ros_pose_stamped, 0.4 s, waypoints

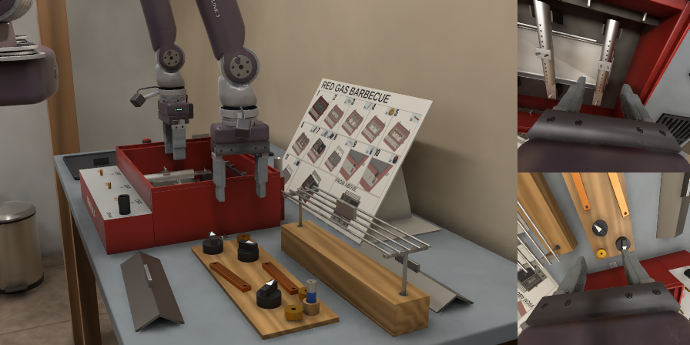R 426 -294 121, -1 -1 -100, -99 11 1, 64. L 415 116 108, 0 0 -100, -2 100 0, 64. Base. Camera 67 -1245 439, 37 89 -27, 92 -39 -2
right_pose: {position: {x: 0.4261, y: -0.2937, z: 0.1211}, orientation: {x: 0.667, y: -0.745, z: -0.001, w: 0.006}}
right_gripper: {position: 0.0641}
left_pose: {position: {x: 0.4149, y: 0.1159, z: 0.1076}, orientation: {x: 0.009, y: -1.000, z: 0.001, w: 0.002}}
left_gripper: {position: 0.0641}
base: {forward: 0.0000, left: 0.0000, turn_left: 0.000}

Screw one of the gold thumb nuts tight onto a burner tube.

right_pose: {position: {x: 0.4338, y: -0.2646, z: 0.0729}, orientation: {x: 0.708, y: -0.706, z: 0.000, w: 0.002}}
left_pose: {position: {x: 0.4102, y: 0.2017, z: 0.1592}, orientation: {x: 0.151, y: -0.989, z: 0.000, w: 0.004}}
base: {forward: 0.0001, left: -0.0002, turn_left: 0.000}
